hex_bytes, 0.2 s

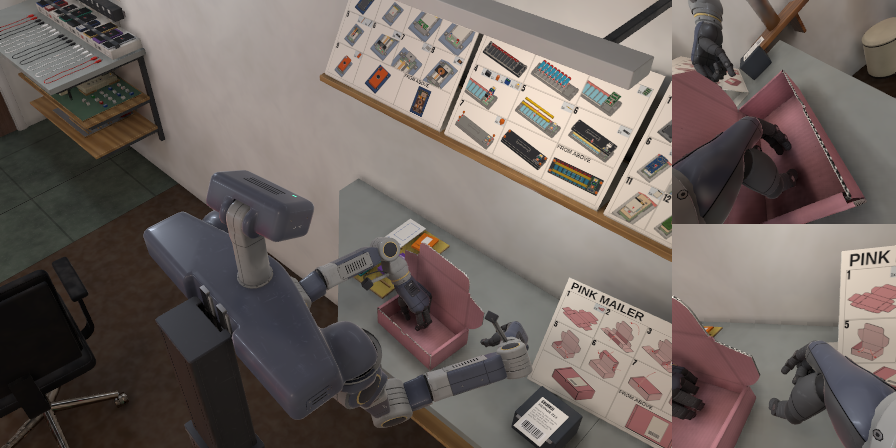R 341 1428 1093, -41 76 51, 79 2 61, 25, tips 15 19 124, 15 75 126, 7 43 74, -10 40 66, -22 39 59. L 151 1527 1232, 6 100 2, -68 2 74, 30, tips 16 -26 124, 24 -70 125, 6 -71 125, -10 -41 64, -21 -40 58. Base. Camera 1545, -3 68 73, 100 5 0

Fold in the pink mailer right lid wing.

9209C390C800800800BC08008008008008008008008008008008008008008008007F87FF805800800800AAE800800800800800800800800800800800800800800800800800800
